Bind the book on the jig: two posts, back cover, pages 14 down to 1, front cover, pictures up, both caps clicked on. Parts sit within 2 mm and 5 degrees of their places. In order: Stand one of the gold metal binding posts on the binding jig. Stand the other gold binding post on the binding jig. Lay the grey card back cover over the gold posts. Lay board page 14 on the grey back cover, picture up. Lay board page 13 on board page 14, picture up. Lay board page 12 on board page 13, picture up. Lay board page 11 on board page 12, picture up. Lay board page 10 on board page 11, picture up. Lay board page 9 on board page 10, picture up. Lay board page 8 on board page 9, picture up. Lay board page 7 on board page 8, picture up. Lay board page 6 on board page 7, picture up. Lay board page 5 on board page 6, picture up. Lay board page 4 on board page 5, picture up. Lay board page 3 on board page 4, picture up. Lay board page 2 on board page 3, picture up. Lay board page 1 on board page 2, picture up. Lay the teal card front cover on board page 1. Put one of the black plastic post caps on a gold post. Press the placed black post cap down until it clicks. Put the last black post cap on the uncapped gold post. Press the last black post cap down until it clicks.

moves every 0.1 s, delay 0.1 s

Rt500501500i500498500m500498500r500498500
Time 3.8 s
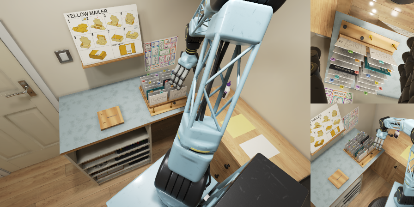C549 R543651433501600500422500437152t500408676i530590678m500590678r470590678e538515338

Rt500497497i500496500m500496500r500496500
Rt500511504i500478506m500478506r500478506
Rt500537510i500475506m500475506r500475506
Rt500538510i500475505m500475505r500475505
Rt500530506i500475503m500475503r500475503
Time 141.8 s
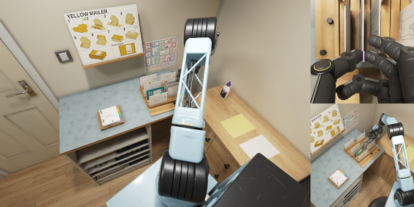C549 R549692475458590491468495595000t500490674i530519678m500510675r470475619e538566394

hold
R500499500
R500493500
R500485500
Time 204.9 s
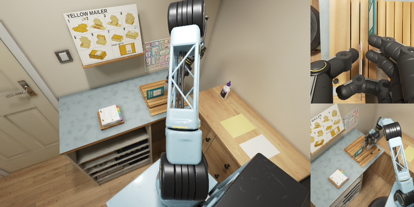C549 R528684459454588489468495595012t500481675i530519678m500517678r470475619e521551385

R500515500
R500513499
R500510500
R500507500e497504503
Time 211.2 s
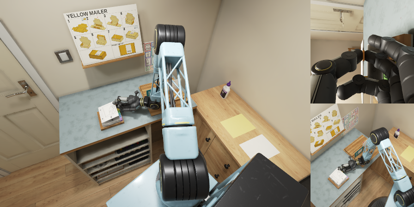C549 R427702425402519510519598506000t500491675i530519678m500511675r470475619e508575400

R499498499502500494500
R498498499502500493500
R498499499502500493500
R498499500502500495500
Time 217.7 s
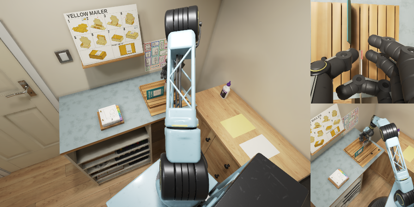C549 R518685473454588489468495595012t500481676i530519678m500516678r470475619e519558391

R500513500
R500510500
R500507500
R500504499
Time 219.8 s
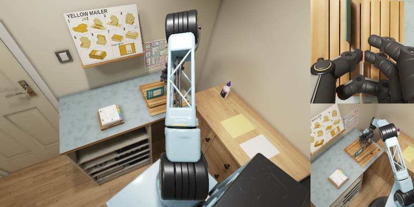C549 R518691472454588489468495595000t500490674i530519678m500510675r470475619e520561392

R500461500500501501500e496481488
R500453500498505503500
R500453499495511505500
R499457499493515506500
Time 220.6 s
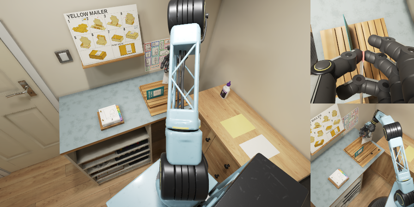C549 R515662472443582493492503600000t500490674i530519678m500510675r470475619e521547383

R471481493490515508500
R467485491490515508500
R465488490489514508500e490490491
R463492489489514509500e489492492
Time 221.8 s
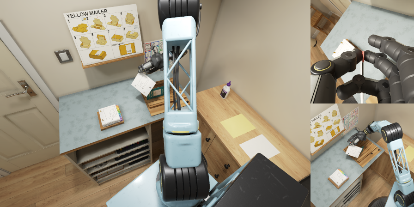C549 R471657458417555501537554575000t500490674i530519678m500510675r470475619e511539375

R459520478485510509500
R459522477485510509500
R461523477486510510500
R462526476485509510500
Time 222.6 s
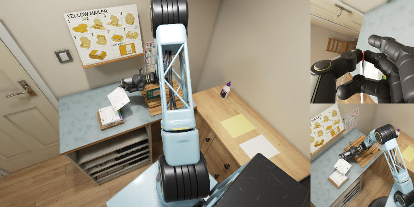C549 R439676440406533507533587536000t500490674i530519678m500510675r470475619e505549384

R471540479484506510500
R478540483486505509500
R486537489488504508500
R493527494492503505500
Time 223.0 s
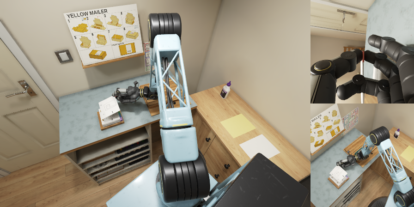C549 R427690432403521509522597513000t500490674i530519678m500510675r470475619e503565394

R497517497495502503500
R500507499
hold
hold
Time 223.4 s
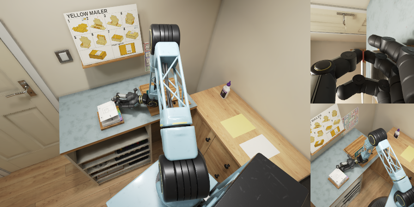C549 R425698430402517511517598505000t500490674i530519678m500510675r470475619e503574399

hold
hold
R499503501500499499500
R499506501499499498500
R499509501
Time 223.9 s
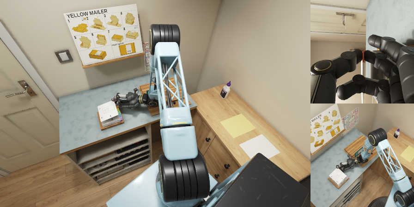C549 R425699431402517510518598505000t500490674i530519678m500510675r470475619e503574399

R499509500500500499500
R499505499501500497500
R498499499503500494500e488487493
R497496498504500491500
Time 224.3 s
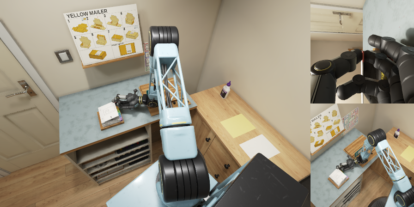C549 R425702431402520510520598505000t500490674i530519678m500510675r470475619e502576400

R497497498504500490500
hold
hold
R500500501500500499500
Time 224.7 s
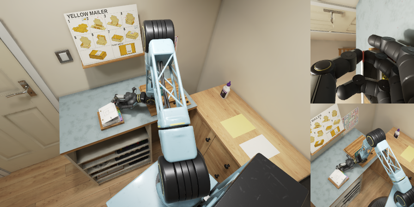C549 R424702430405530511531595510000t500490674i530519678m500510675r470475619e497569396

hold
hold
hold
hold
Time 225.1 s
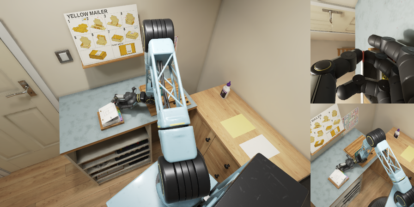C549 R424702430405531511532594510000t500490674i530519678m500510675r470475619e497568395

Rt500487501m500509500
Rt500480501m500511499
Rt500478501m500510498
Rt500492501m500507500
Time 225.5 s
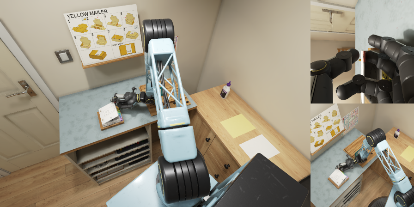C549 R424702430405531511532594510009t500482675i530519678m500515674r470475619e497568395

R500500499t500505500m500505503
Rt500510500m500501504
Rm500496503
Rt500505500m500493502
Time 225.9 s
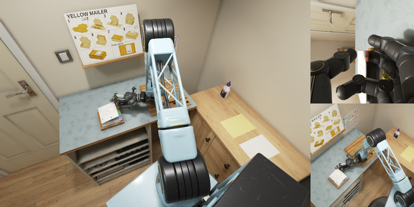C549 R424701430406531511532594510017t500479676i530519678m500519676r470475619e497568395

Rm500492501
Rm500493499
Rm500500498
Rm500504498
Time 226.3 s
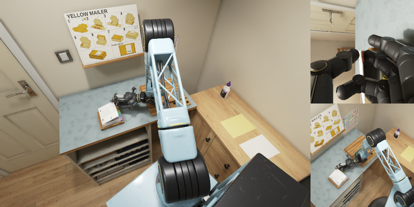C549 R424701430405531511532594510005t500482676i530519678m500511676r470475619e497568395

hold
hold
hold
Rm500501500
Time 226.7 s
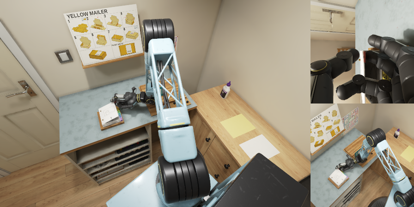C549 R424701430405531511532594509009t500482675i530519678m500515675r470475619e497568395

R501500501m500502500
R503501502500500498500m500503500
R506502503500500496500
R509503503500499493500
R512505504501499491500m500499500
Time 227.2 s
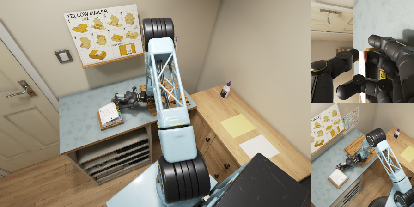C549 R425702431406533511534594509012t500482675i530519678m500517675r470475619e497567395

R514505506503498488500m500498500
R516504507505496486500
R516501506509494487500
R516498505512492489500m500500501
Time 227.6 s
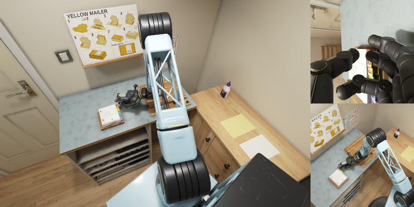C549 R431704433412546510547587514011t500482675i530519678m500517675r470475619e494562391

R517493504513490490500t500499500m500500502
R520487505514489490500m500500502
R522482505514489491500m500500502
R524480505513488491500
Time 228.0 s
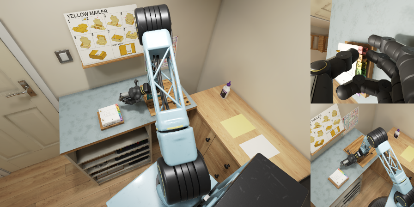C549 R439701435419558508557573538012t500482676i530519678m500517677r470475619e493555386

R526479505512488491500
R527478506512487491500e500479482
R528477506512487492500e500480482
R528477506512486492500
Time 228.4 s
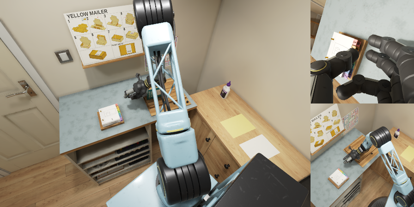C549 R449694437425566506557560557012t500482676i530519678m500517678r470475619e493546379

R529478506512486491500
R529479507511486491500
R528481507511486492500
R529483508510485492500
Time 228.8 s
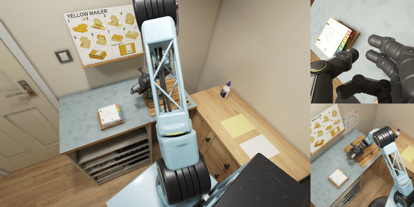C549 R462684440433574504549540578012t500482676i530519678m500517678r470475619e495538373

R529485508510485492500
R528489509510485492500
R527493510509484492500
R527496511509484492500
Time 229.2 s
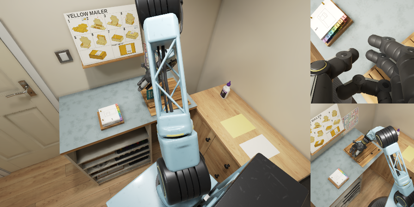C549 R474678443441581502534523591012t500482676i530519678m500517678r470475619e497534369

R526499511508484492500
R525500512508484493500
R524501513508484493500
R523502514508483493500e497506506
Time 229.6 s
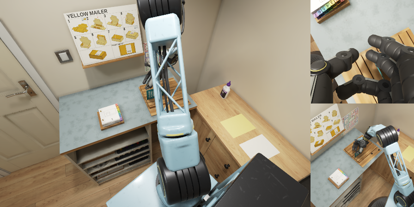C549 R485678448450586499514509599012t500482676i530519678m500517678r470475619e498535370

R520503514507483492500e495507507
R518504514507483492500e497507507
R516503513506483493500e499507506
R514503511506483493500
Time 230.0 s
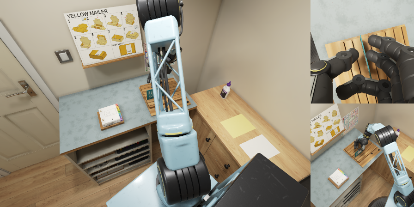C549 R493679453459591497490499600012t500482676i530519678m500517678r470475619e498538373

R508505508505483493500
R504506505504486494500
R502507502503491496500
R501507501
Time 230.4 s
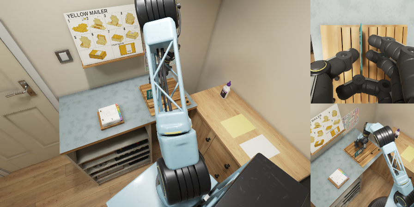C549 R497681456468595495469495595012t500482676i530519678m500517678r470475619e497540375

hold
hold
hold
R500507500
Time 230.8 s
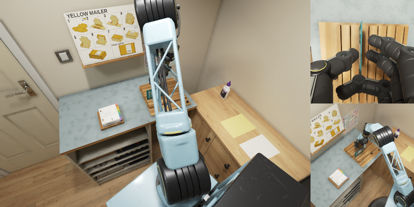C549 R497683456469595495467494594012t500482676i530519678m500517678r470475619e496541375

R500514500
R501521500
R501522500
R501519499
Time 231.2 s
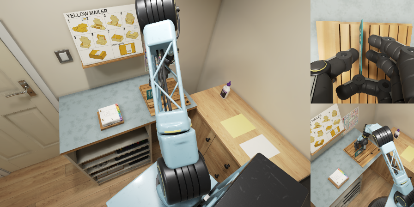C549 R497688456469595495467494594012t500482676i530519678m500517678r470475619e497543378

R500515500
R499510500
R499506500
hold
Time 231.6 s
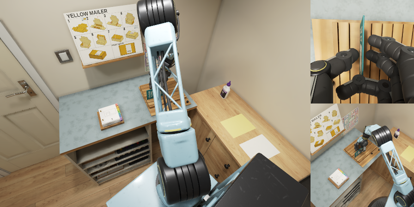C549 R497694456469595495467494594012t500482676i530519678m500517678r470475619e497547381

hold
hold
Rt500514496m500483492
hold
Rm500487494
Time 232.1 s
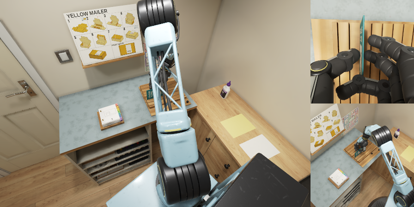C549 R497695456469595495467494594006t500484675i530519678m500513676r470475619e497547381

Rt500514495m500485493
Rt500517493m500481491
hold
Rm500480490
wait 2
R500494500
R500487500
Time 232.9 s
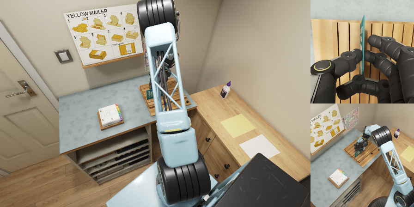C549 R497695456469595495467494594000t500490674i530519678m500510675r470475619e497547381

R500473500e497487488
R500463500500502502500e499482484
R501465499499507506500
R501475498498513510500
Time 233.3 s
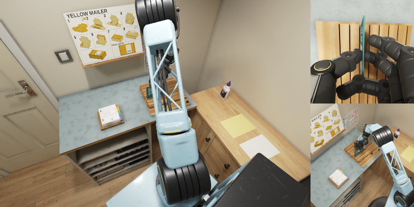C549 R497686456468595496468494595000t500490674i530519678m500510675r470475619e497542377

R499485496497515512500
R494489493497516513500
R489493489496515514500
R486496487495515514500
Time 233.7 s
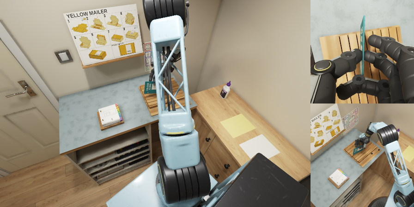C549 R495678455454589500488493599000t500490674i530519678m500510675r470475619e503537373

R483499487494514514500
R479500486493514514500
R477501486491513514500
R475502486490512514500
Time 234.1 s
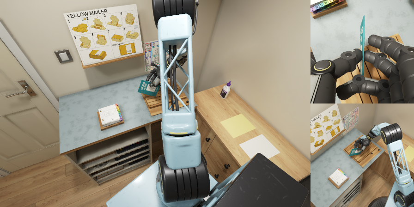C549 R489677450440580504506499600000t500490674i530519678m500510675r470475619e509536372

R474502487489511513500
R472502486488511513500
R470502487487510513500e499507508
R469503487487510512500
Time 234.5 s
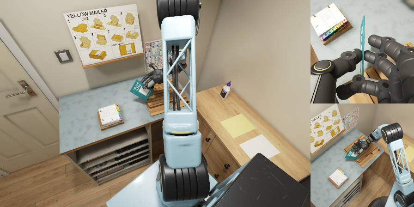C549 R477677445426567505524519595000t500490674i530519678m500510675r470475619e511538374

R468504488486509512500
R468505487485508511500
R468506488484507511500
R467506488483507510500
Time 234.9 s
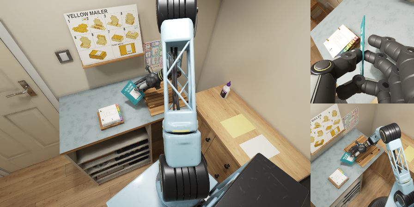C549 R466678440418556504530538587000t500490674i530519678m500510675r470475619e510541378

R468508487483507510500
R468508485483506509500
R469510484482506509500
R469509484482505508500e491517512
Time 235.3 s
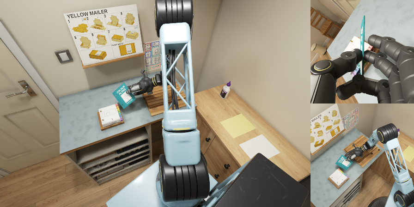C549 R451681434410544500531564570000t500490674i530519678m500510675r470475619e509547383

R472511482481505508500
R473511482481504507500
R476513481481504507500
R477514480482504507500
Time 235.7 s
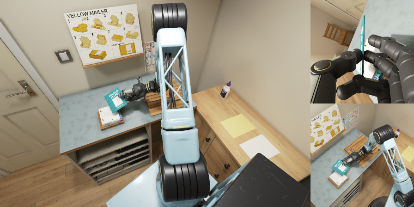C549 R439685427406533496527583549000t500490674i530519678m500510675r470475619e506554388

R479516479481504507500
R482518479481503506500
R487520483481503506500
R491522487483503506500
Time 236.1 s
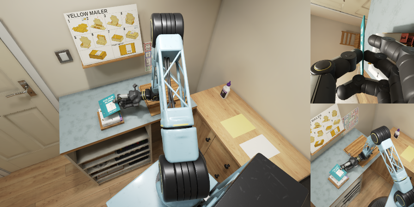C549 R430691419403523494521595523000t500490674i530519678m500510675r470475619e505564394

R496519493489502504500e499525513
R499513497
R499506500
hold
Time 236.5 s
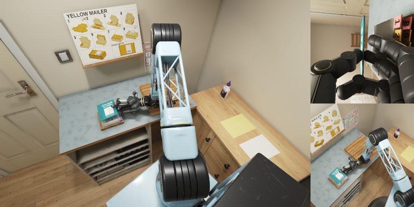C549 R427698415402516493516598507000t500490674i530519678m500510675r470475619e504574399

hold
hold
hold
R501502500500500497500
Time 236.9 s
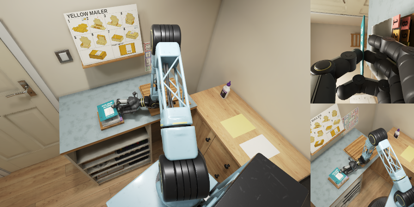C549 R427699416402516493516598507000t500490674i530519678m500510675r470475619e504574400

R501505500500500495500
R501507499500500496500
R501509499500500497500
R500505500502500495500
